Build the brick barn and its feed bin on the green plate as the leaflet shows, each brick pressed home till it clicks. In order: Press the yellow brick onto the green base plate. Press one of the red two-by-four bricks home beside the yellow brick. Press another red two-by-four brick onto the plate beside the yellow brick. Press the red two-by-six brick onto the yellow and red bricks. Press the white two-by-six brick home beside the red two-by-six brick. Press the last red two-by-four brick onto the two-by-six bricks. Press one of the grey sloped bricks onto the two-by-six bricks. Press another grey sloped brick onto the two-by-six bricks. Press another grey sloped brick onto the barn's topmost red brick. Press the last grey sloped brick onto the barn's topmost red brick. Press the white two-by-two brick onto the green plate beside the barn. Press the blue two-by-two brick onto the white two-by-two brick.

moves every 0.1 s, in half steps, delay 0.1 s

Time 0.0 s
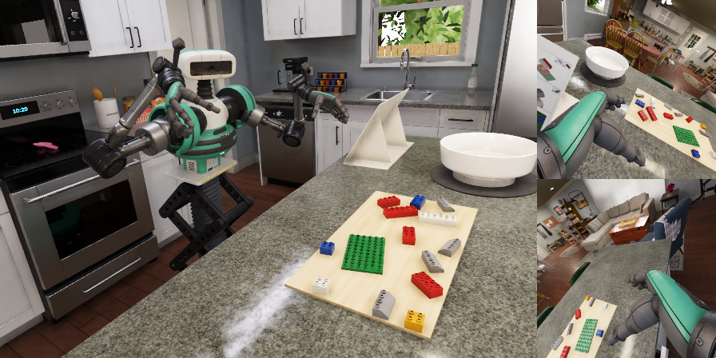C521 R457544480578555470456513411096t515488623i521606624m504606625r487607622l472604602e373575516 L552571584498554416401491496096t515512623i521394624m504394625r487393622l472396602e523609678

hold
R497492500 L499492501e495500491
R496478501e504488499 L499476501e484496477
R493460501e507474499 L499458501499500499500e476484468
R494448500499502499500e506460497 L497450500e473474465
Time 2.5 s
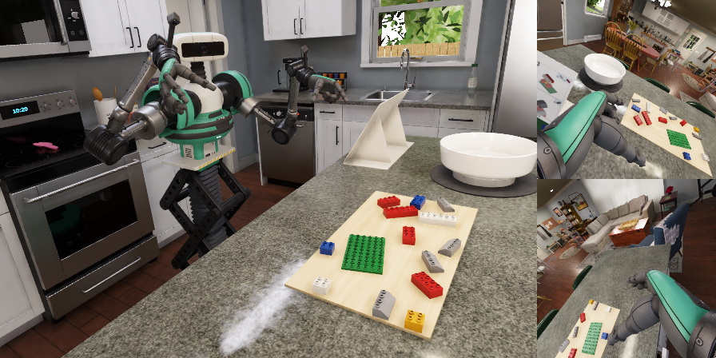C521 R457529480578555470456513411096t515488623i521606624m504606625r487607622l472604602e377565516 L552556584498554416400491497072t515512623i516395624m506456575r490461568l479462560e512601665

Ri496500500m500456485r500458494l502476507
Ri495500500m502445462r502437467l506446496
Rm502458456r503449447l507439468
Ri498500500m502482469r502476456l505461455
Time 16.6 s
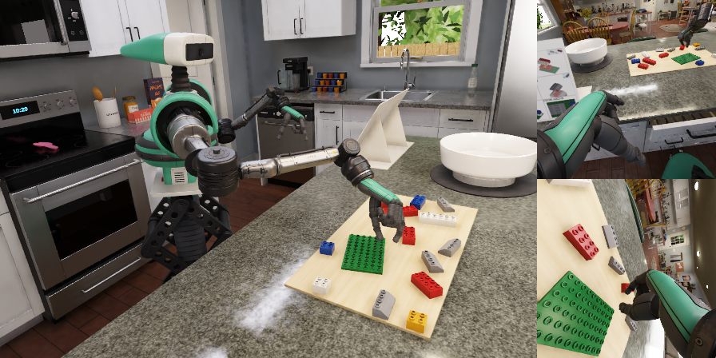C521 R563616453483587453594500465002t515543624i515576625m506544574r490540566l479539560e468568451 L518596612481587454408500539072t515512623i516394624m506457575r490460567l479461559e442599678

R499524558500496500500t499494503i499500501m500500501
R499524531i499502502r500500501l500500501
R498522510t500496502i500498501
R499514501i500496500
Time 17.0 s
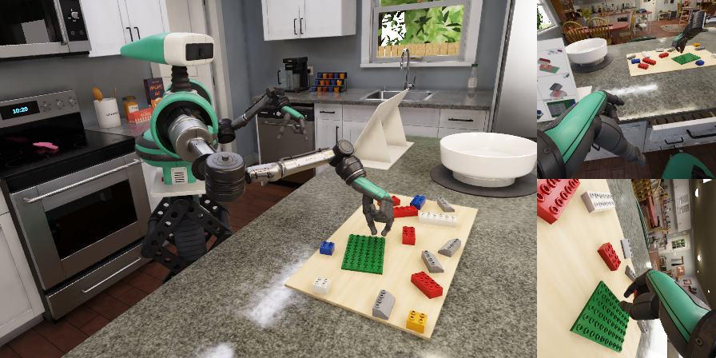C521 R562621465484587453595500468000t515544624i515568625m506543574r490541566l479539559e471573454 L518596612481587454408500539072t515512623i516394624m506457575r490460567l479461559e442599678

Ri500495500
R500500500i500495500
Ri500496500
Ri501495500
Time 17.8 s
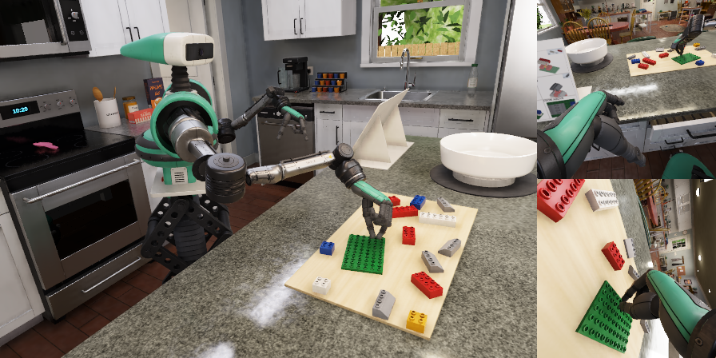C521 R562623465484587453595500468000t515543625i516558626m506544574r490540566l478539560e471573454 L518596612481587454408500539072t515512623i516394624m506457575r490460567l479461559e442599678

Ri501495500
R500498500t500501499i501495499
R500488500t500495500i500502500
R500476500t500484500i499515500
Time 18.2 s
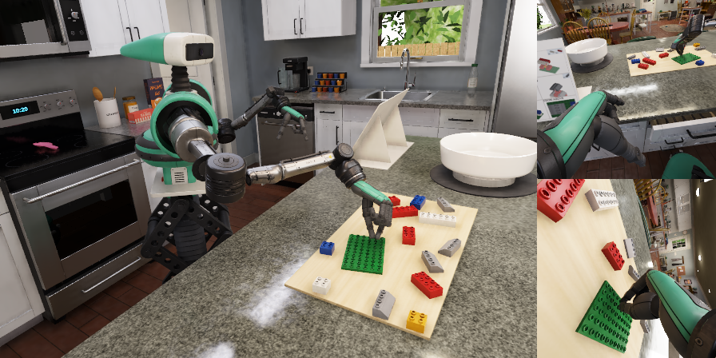C521 R562623465484587453595500468000t515542625i517554626m506544574r490540566l478539560e471573454 L518596612481587454408500539072t515512623i516394624m506457575r490460567l479461559e442599678

R500474500t500476500i498523500
R500480500t500479499i499520499
R500490500
hold
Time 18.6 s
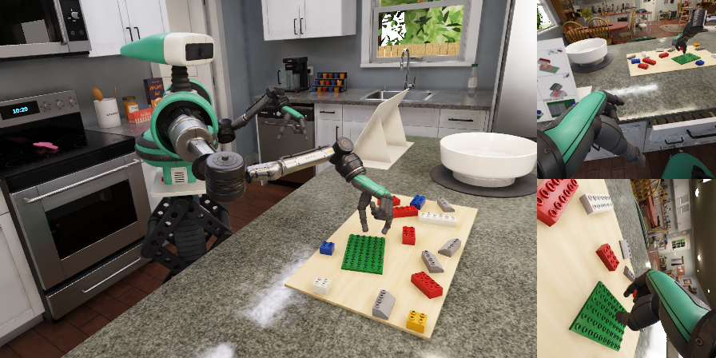C521 R562618465484587453595500468023t515521625i515573626m506544574r490540566l478539560e471572454 L518596612481587454408500539072t515512623i516394624m506457575r490460567l479461559e442599678

hold
hold
hold
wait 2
R500496492504506499500
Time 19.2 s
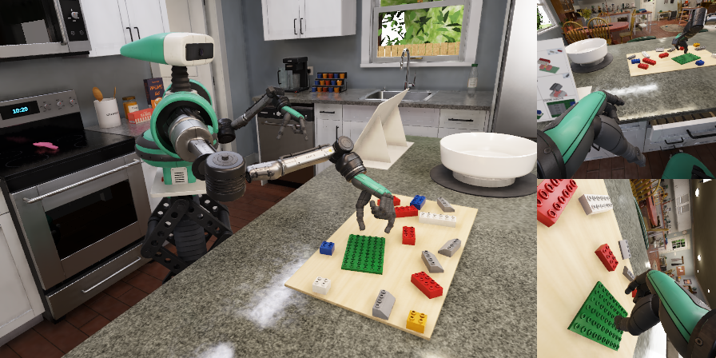C521 R562618465484587453595500468030t515516624i515577625m506544574r490540566l478539560e471572454 L518596612481587454408500539072t515512623i516394624m506457575r490460567l479461559e442599678

R499494482507512496500
R500492467512520492500
R499490457515526489500
R499488452516530488500
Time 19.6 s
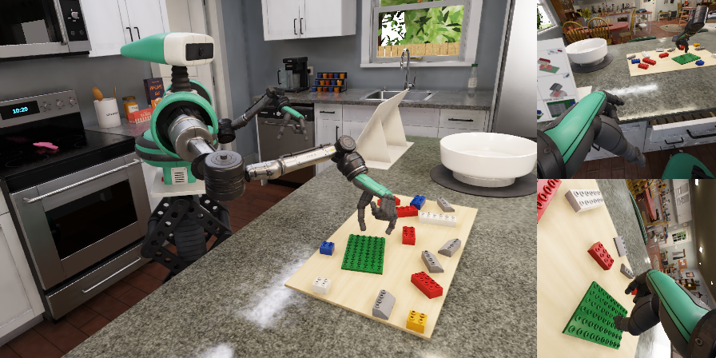C521 R562617462483589459592499460030t515516624i515577625m506544574r490540566l478539560e470571453 L518596612481587454408500539072t515512623i516394624m506457575r490460567l479461559e442599678

R499488452517532489500
R499490452516532488500
R500490450515530486500
R499492452515530486500
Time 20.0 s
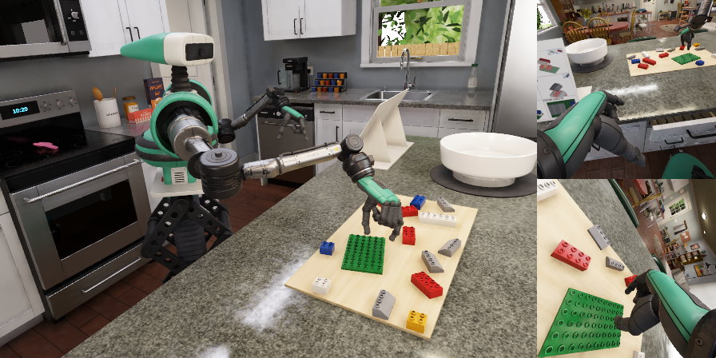C521 R562615452482595474580499440030t515516624i515577625m506544574r490540566l478539560e468569452 L518596612481587454408500539072t515512623i516394624m506457575r490460567l479461559e442599678

R498492450515532486500
R498494450513532485500
R498494450512530483500
R498494453511530482500
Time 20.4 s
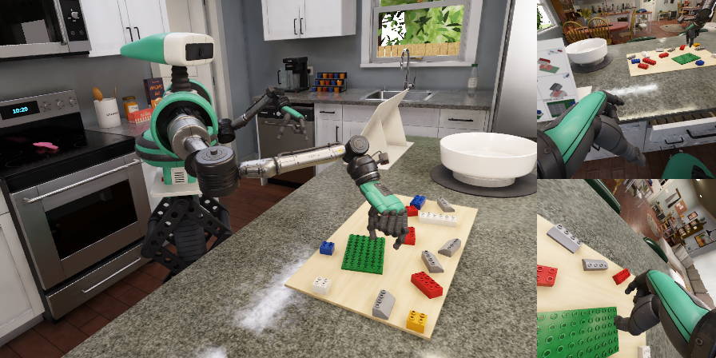C521 R562614442488599489564499423030t515516624i515577625m506544574r490540566l478539560e467568451 L518596612481587454408500539072t515512623i516394624m506457575r490460567l479461559e442599678

R496496455511532482500
R496498455509532481500
R496498452508532482500
R498498453506530480500
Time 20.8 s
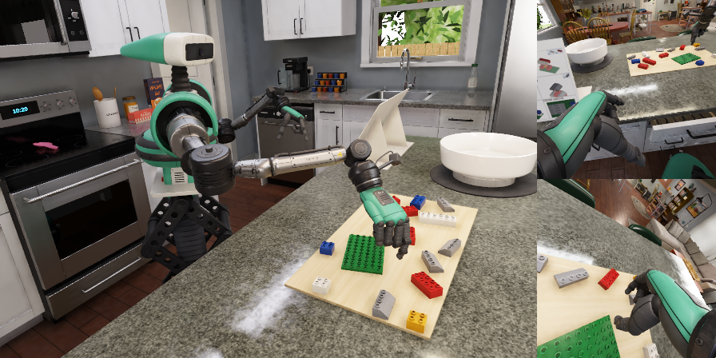C521 R562614432500600498544499410030t515516624i515577625m506544574r490540566l478539560e465566450 L518596612481587454408500539072t515512623i516394624m506457575r490460567l479461559e442599678

R498500453506530480500
R496502455505532479500
R496504455504532480500
R496504455501530480500
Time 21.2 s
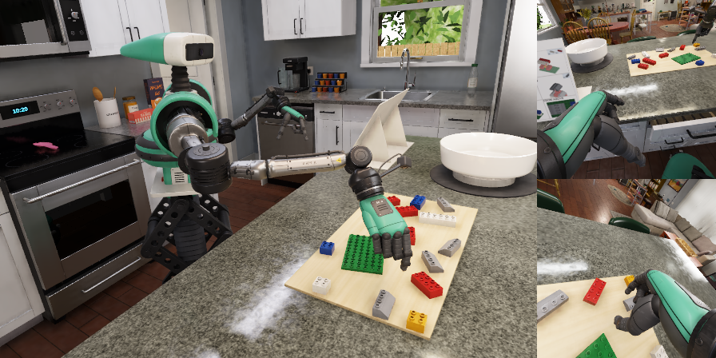C521 R562614422514599502522499402030t515516624i515577625m506544574r490540566l478539560e463565449 L518596612481587454408500539072t515512623i516394624m506457575r490460567l479461559e442599678

R496504457501530480500
R496506457499532479500
R497506456499532479500
R496510457498530480500
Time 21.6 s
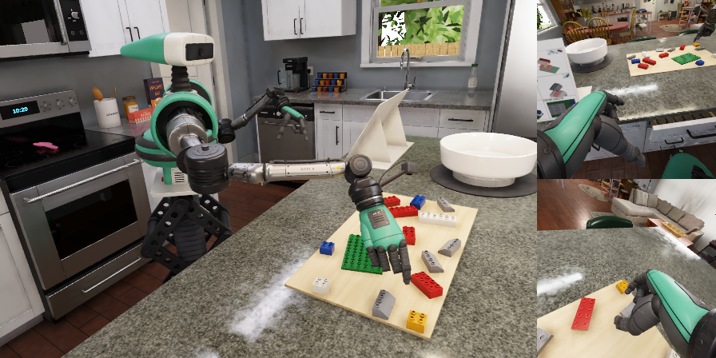C521 R562615413529596498498499400030t515516624i515577625m506544574r490540566l478539560e463565449 L518596612481587454408500539072t515512623i516394624m506457575r490460567l479461559e442599678

R496510457495530480500
R496510457495532480500
R496510457495532480500
R497512459494530481500
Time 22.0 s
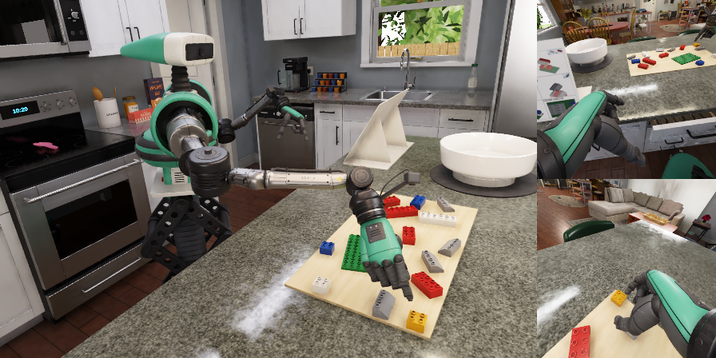C521 R562617403541590488475499403030t515516624i515577625m506544574r490540566l478539560e464568450 L518596612481587454408500539072t515512623i516394624m506457575r490460567l479461559e442599678

R499512463492528483500e517514512
R500510470495524486500
R499506476495518488500
R498506483497512491500
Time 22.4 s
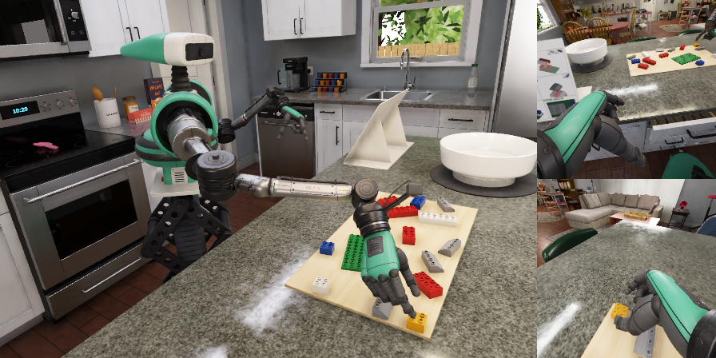C521 R562619394549584475456499410030t515516624i515577625m506544574r490540566l478539560e468571452 L518596612481587454408500539072t515512623i516394624m506457575r490460567l479461559e442599678

R498504489497508494500
hold
R499500499499502499500
hold
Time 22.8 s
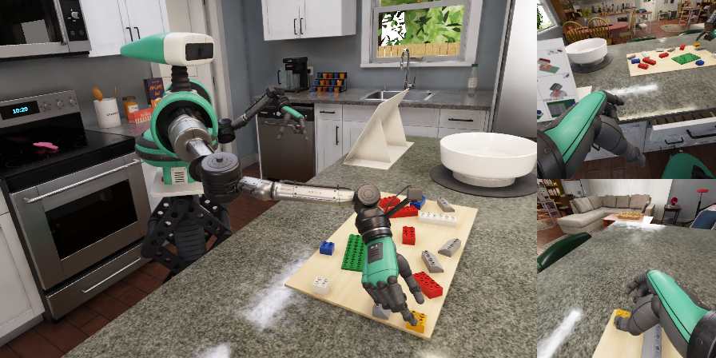C521 R562620392551581470450500413030t515516624i515577625m506544574r490540566l478539560e469573453 L518596612481587454408500539072t515512623i516394624m506457575r490460567l479461559e442599678

R500498500
hold
hold
hold
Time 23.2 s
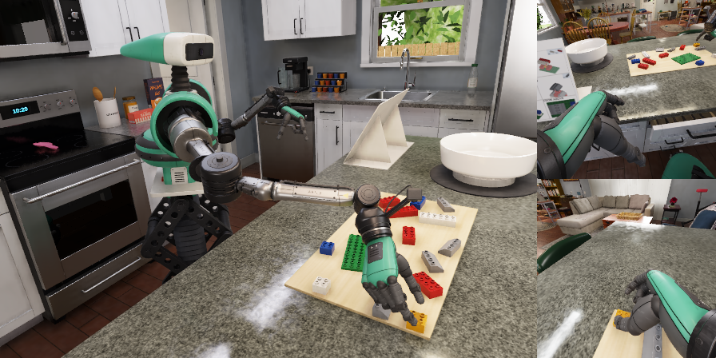C521 R562620391551581470449500414030t515516624i515577625m506544574r490540566l478539560e469573453 L518596612481587454408500539072t515512623i516394624m506457575r490460567l479461559e442599678

R505508512501498501500
R509518522501496501500
R509528522
R505534512500498500500
R501530504
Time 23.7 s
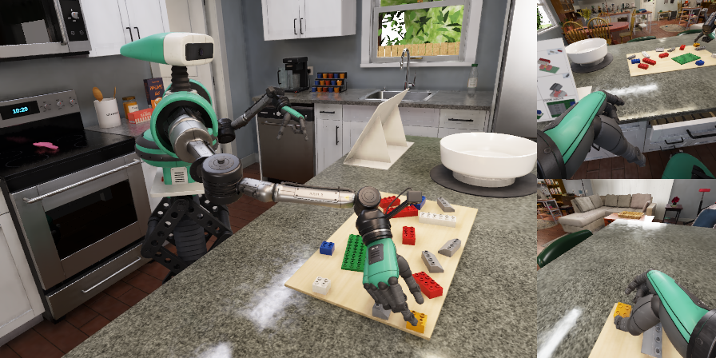C521 R563623395551581471451500413030t515516624i515577625m506544574r490540566l478539560e470574454 L518596612481587454408500539072t515512623i516394624m506457575r490460567l479461559e442599678

R500522500
R500512500
hold
hold
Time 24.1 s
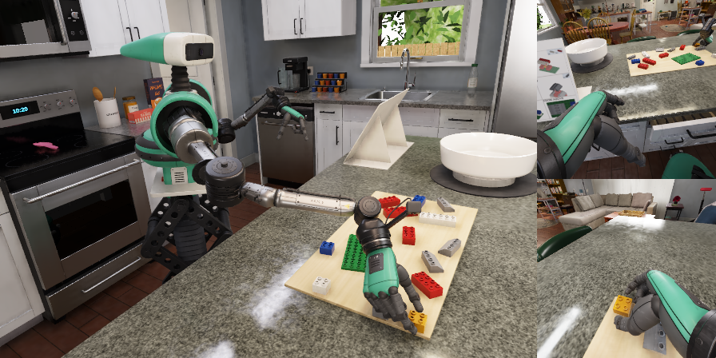C521 R564629395551581472451500413030t515516624i515577625m506544574r490540566l478539560e470576455 L518596612481587454408500539072t515512623i516394624m506457575r490460567l479461559e442599678

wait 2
Rt500505500i500496500
hold
Rt500505500i500496500
Rt500504500i500496500
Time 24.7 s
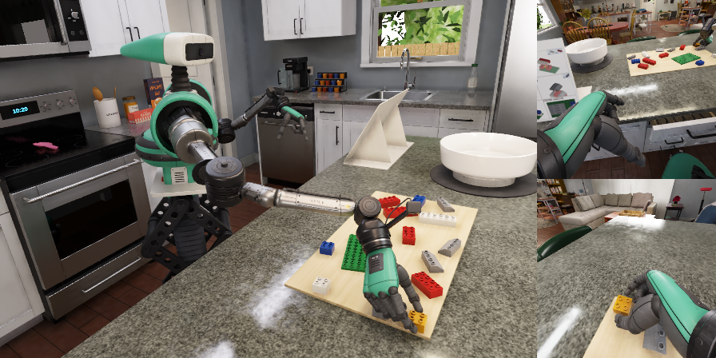C521 R564629395551581472451500413024t515520624i515574625m506544574r490540566l478539560e470576455 L518596612481587454408500539072t515512623i516394624m506457575r490460567l479461559e442599678

Ri500496500
Rt500503500i500496500
Rt500503500i500496500
Rt500503500i500496500
